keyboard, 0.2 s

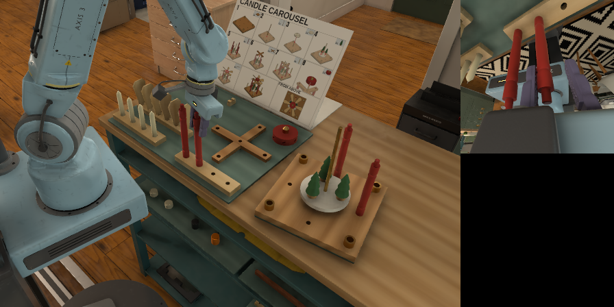R -79 557 758, -15 98 -10, 53 0 -85, 34. Base. Camera 710, 1 65 76, 100 -1 0

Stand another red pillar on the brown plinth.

> w1 x34
